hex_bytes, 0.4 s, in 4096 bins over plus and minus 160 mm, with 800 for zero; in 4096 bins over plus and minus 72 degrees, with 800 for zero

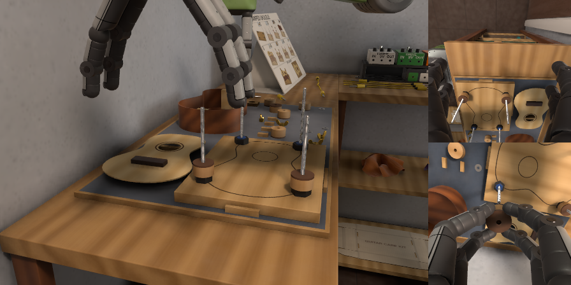R 41 103 723, 0 100 0, -7 0 -100, 8, tips 19 -12 146, 18 12 146, -18 10 146, -18 -12 146. L -46 72 362, 0 100 0, -96 0 29, 126, tips 18 74 147, 18 -74 147, -18 -74 147, -18 74 147. Base. Camera 293, 0 34 94, 100 0 0

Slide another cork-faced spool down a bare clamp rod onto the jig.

8788078BA800800800FFF800800800800800800800800800800800800804801802800800800000800800800800800800800800800800800800800800800
